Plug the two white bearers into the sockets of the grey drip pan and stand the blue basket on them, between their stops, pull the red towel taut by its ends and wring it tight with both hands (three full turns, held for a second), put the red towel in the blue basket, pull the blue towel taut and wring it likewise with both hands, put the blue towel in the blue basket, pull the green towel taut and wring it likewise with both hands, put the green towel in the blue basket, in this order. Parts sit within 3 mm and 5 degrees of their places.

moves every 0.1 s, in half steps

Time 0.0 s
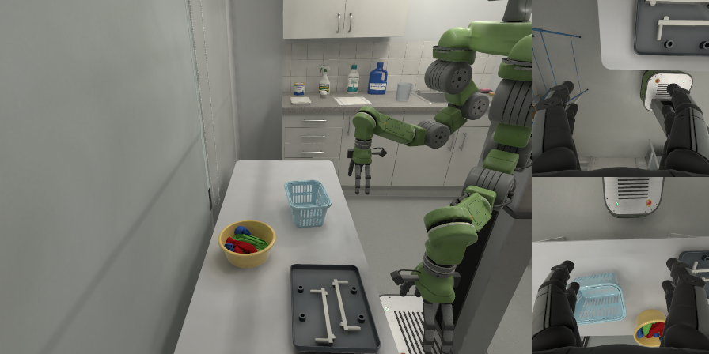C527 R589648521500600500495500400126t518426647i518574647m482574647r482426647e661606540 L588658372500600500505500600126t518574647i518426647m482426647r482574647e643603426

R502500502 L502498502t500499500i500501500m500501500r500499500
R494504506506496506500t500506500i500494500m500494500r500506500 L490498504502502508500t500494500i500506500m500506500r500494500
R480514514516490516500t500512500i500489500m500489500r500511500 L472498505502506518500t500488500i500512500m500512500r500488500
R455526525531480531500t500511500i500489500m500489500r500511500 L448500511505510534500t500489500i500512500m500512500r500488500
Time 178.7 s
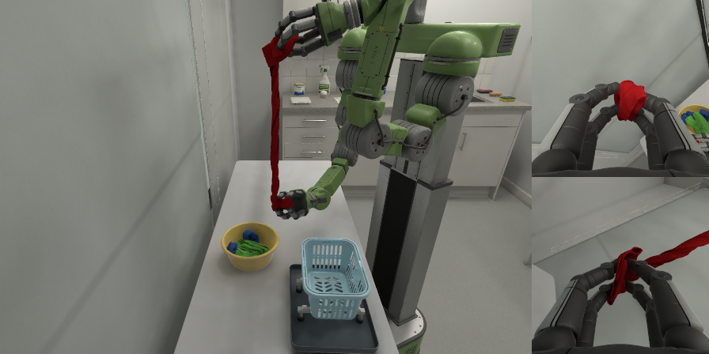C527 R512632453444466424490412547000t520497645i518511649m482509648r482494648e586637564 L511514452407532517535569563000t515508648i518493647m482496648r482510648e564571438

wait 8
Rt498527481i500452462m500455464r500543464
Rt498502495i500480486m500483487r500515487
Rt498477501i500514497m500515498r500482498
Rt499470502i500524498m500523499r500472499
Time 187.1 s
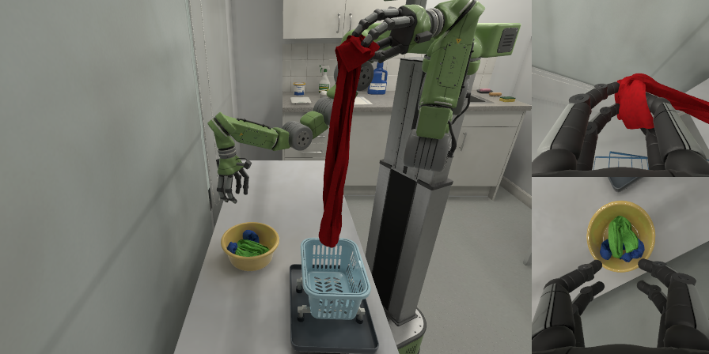C527 R471643490513599492449500414050t518467646i518533646m482533647r482467646e529602531 L552514426407517467502591542000t515507648i518492647m482496648r482509647e600577429

hold
hold
hold
hold
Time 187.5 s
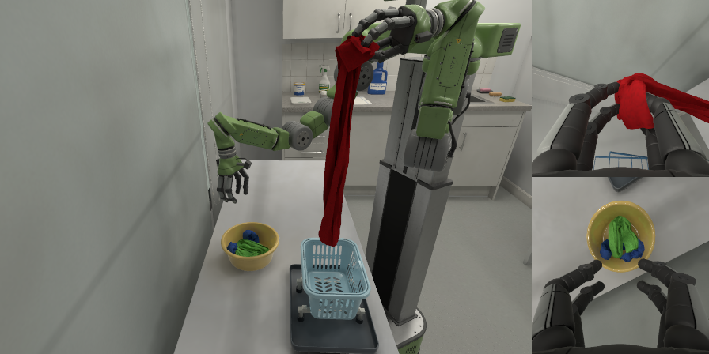C527 R471643490513599492449500414050t518467646i518533646m482533647r482467646e529602531 L552514426407517467502591542000t515507648i518492647m482496648r482509647e600577429

hold
hold
hold
hold
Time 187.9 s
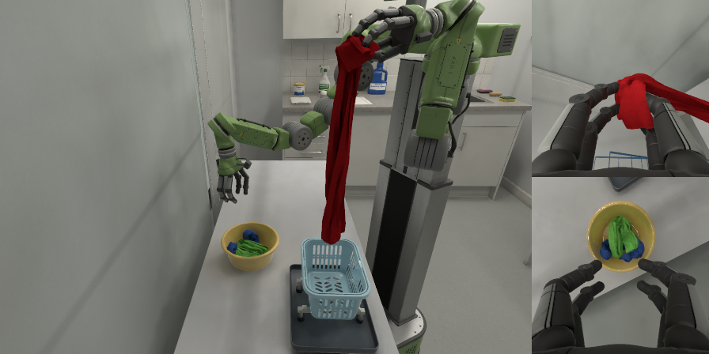C527 R471643490513599492449500414050t518467646i518533646m482533647r482467646e529602531 L552514426407517467502591542000t515507648i518492647m482496648r482509647e600577429

hold
hold
hold
hold
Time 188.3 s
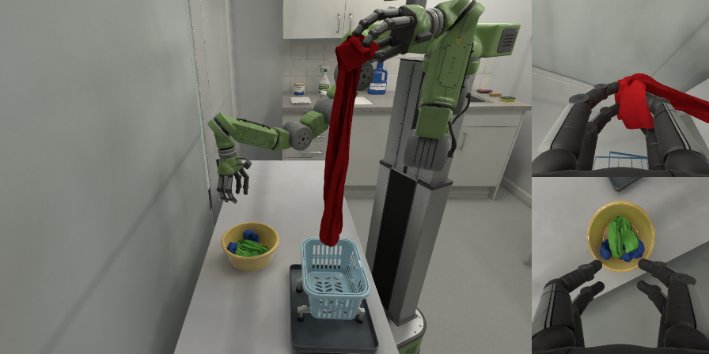C527 R471643490513599492449500414050t518467646i518533646m482533647r482467646e529602531 L552514426407517467502591542000t515507648i518492647m482496648r482509647e600577429

hold
hold
hold
hold
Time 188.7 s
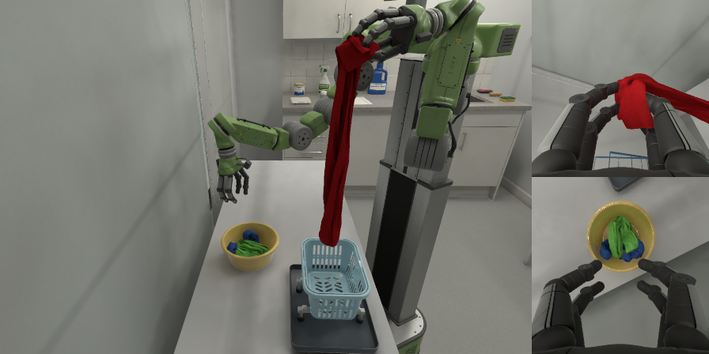C527 R471643490513599492449500414050t518467646i518533646m482533647r482467646e529602531 L552514426407517467502591542000t515507648i518492647m482496648r482509647e600577429

hold
hold
hold
hold
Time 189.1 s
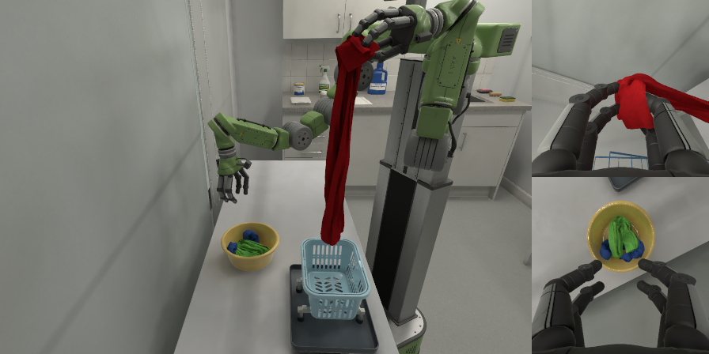C527 R471643490513599492449500414050t518467646i518533646m482533647r482467646e529602531 L552514426407517467502591542000t515507648i518492647m482496648r482509647e600577429

hold
hold
L502510501501502498500
L499524497501502496500
L498542495501502492500
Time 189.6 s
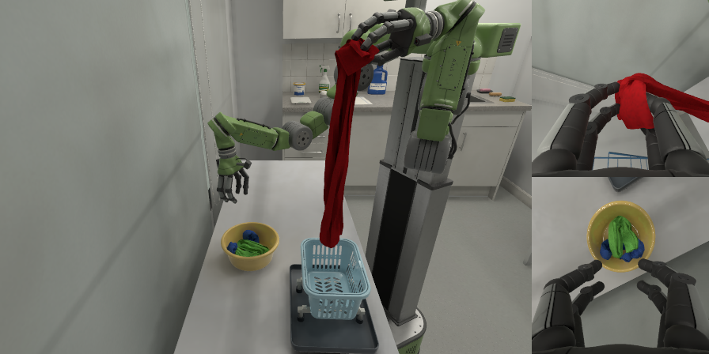C527 R471643490513599492449500414050t518467646i518533646m482533647r482467646e529602531 L552516426407518468503591542000t515507648i518492647m482496648r482509647e601579429

L496560492502504488500
L498580495505506487500
L498598495506506483500
L499608497507506479500
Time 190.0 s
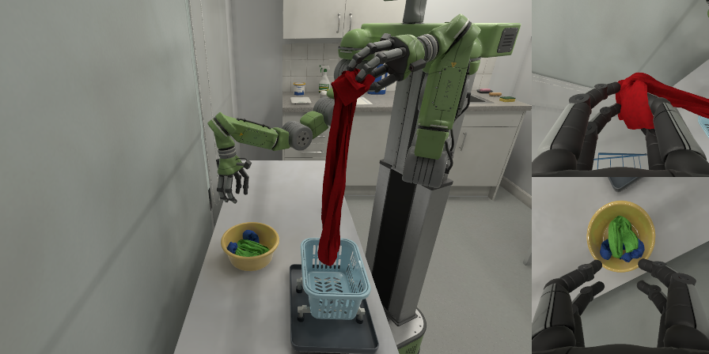C527 R471643490513599492449500414050t518467646i518533646m482533647r482467646e529602531 L550533424408528472513589544000t515507648i518492647m482496648r482509647e604592433

L500612500507508479500e529576558
Re500486500 L501614503507508479500e517544536
Re502488501 L504614506508508477500e532564562
L504614508510510478500e542558576
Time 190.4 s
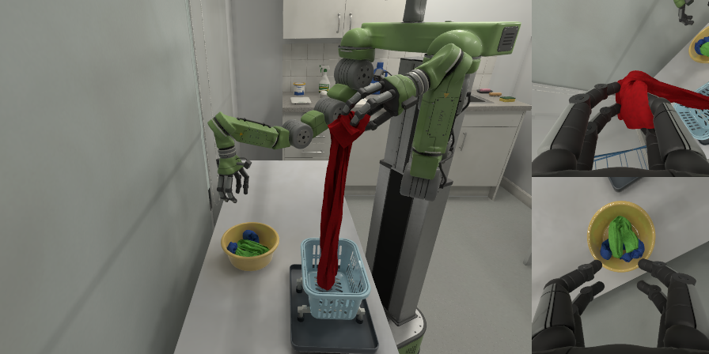C527 R471642490513599492449500414050t518467646i518533646m482533647r482467646e529600531 L550558425412543479529583547000t515507648i518492647m482496648r482509647e609608444

L506616508510510476500e542550576
L504612506510510476500e534540562
L503614503510510476500
L502616501513512475500
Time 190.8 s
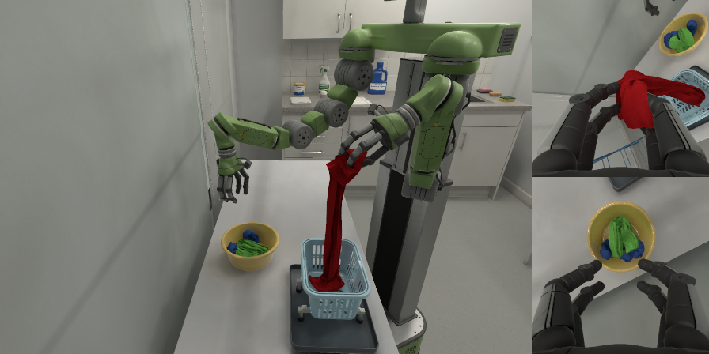C527 R472643490513599492449499414050t518467646i518533646m482533647r482467646e529601531 L551580426418556488544574550000t515507648i518493647m482496648r482509647e618618458

L501614498513512475500
L501612496513510475500
L501614496513510475500
L501614496515512475500
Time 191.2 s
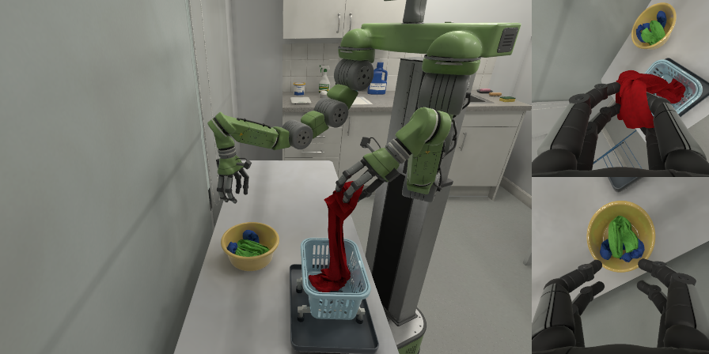C527 R471643490513599492449500414050t518467646i518533646m482533647r482467646e529601531 L551606426429571500561560552000t515507648i518493647m482496648r482509647e622622466

L501614498519512477500
L501612498526508479500
L500612500533506478500
L500610500527504469500
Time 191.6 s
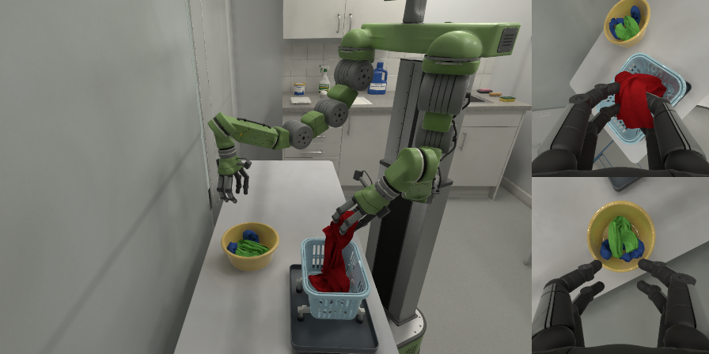C527 R471643490513599492449500414050t518467646i518533646m482533647r482467646e529601531 L551634426445580521574536556000t515507648i518493646m482495648r482509647e622625466

L500608500516504459500
L496604501500514456500
L492600499490528461500
L489584502487534470500
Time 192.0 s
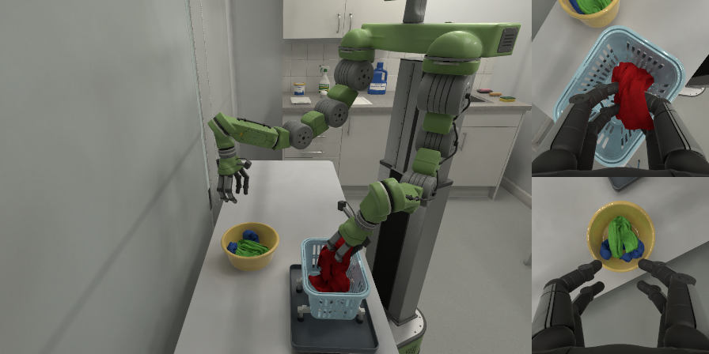C527 R471643490512599492449500414050t518467646i518533646m482533647r482467646e529601531 L551657425474592529587510548000t515507648i518493646m482495648r482509647e617623462

L487564506489532477500
L485538512496522486500
L486518516500514494500i500548457
L491504514501506498500
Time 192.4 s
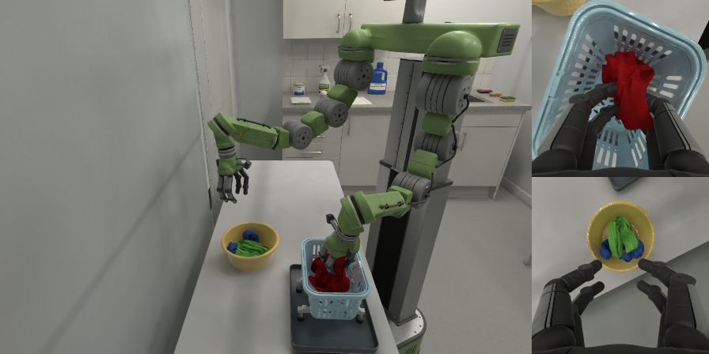C527 R471643490513599492449500414050t518467646i518533646m482533647r482467646e529601531 L548667427490595529595500533000t516507648i518493646m482495648r482509647e611623459

hold
L501498503
hold
hold
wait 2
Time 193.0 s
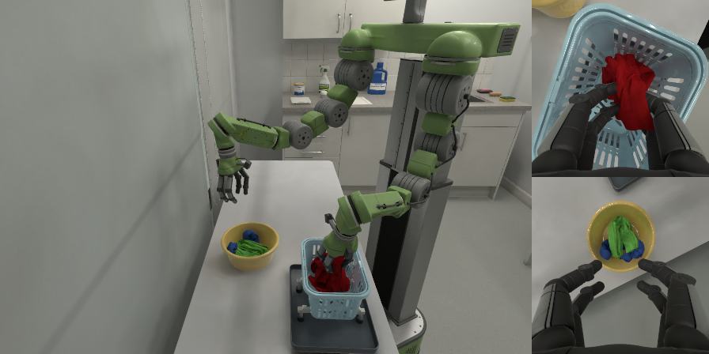C527 R471643490513599492449500414050t518467646i518533646m482533647r482467646e529601531 L548668428490595529595500531000t516507648i518493646m482495648r482509647e611623459

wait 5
Lt503466476i500542467m500545461r500457466
Lt503493492i500513490m500516487r500485489
Lt503525499i500476501m500474499r500522500
Lt503534499i500463501m500462499r500534500
Lt501538499i500458502m500456499r500540501
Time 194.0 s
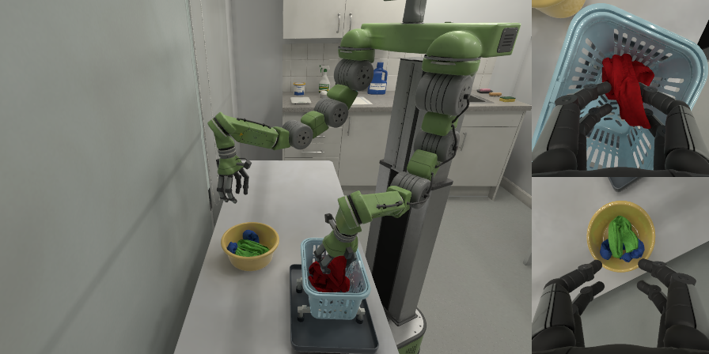C527 R471643490513599492449500414050t518467646i518533646m482533647r482467646e529601531 L548668428490595529595500531046t518533647i518471647m482472647r482529647e611623460

Lt500519499i500476500m500475499r500524500
Lt500505500i500492500m500491500r500508500
Lm500501500
Lt500498500r500498500
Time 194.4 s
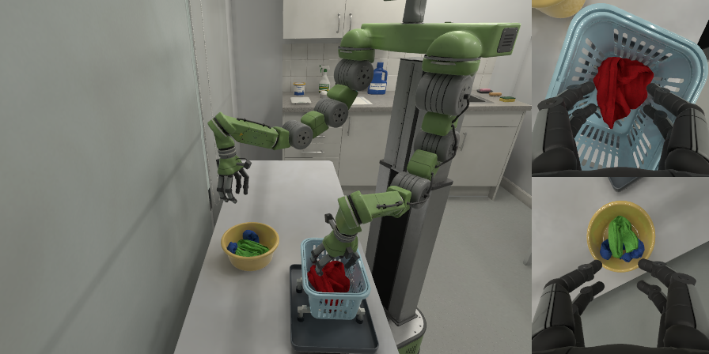C527 R471643490513599492449500414050t518467646i518533646m482533647r482467646e529601531 L548668428490595529595500531072t518544647i518456647m482456646r482544647e611623459

Lt500499500i500501500
L502482501501498504500t500499500m500501500r500499500
L499458502500494513500
L499432502497490522500e521492513
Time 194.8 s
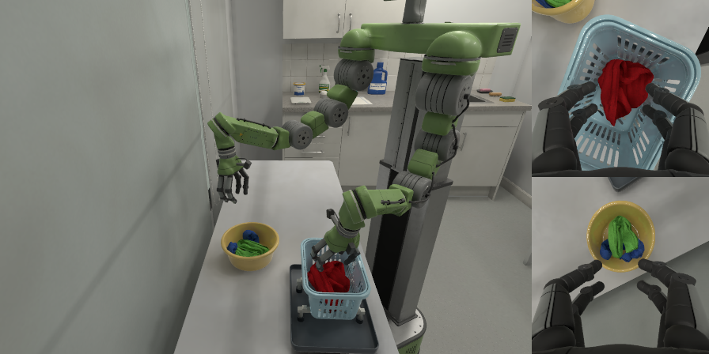C527 R471643490513599492449500414050t518467646i518533646m482533647r482467646e529601531 L547662428484594529594506534070t518543646i518457647m482457646r482543646e612623460

L501410503493488527500
L503398503490494530500
L507398504485500531500
L508410503484502528500
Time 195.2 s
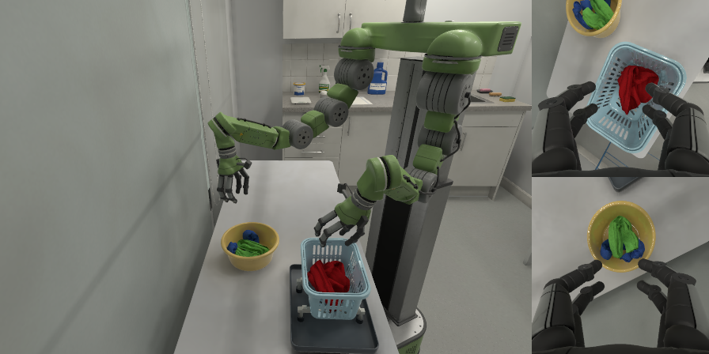C527 R472643490513599492449500414050t518467646i518533646m482533647r482467646e529601531 L547641428462590519589530535070t518543646i518457647m482457646r482543647e618621464

L508426503486502523500
L506452502491502514500
hold
hold
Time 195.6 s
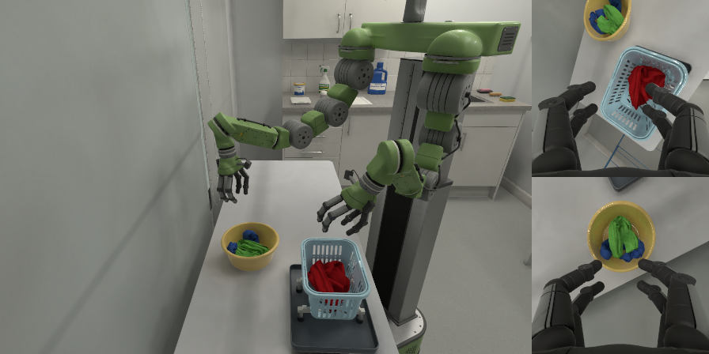C527 R471643490513599492449500414050t518467646i518533646m482533647r482467646e529601531 L548632428454588514586539533070t518543646i518457647m482457646r482543647e620621466

hold
L501498503
R502500501m500499500 L499498502496502501500
R503510499496500499500t500505499i500492499m500492498r500508499 L494502500485510501500
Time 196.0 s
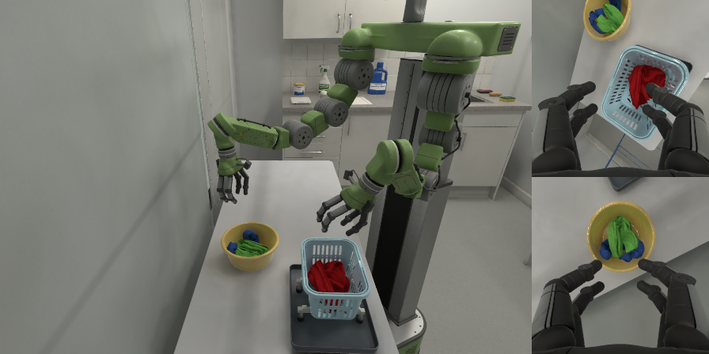C527 R471643490513599492449499414050t518467646i518533646m482533647r482467646e529601531 L547633428454588513586540531070t518543646i518457647m482457646r482543647e620621466

R504522493492500497500t500501500i500498500m500498500r500502500 L486508497472522503500
R504540489489494496500t500507499i500490498m500490498r500510498 L473514493454536505500
R503552484485486499500t500499501i500502501m500503501r500498501 L462518487436546508500
R501562484484476503500i500503501 L453520482423552509500
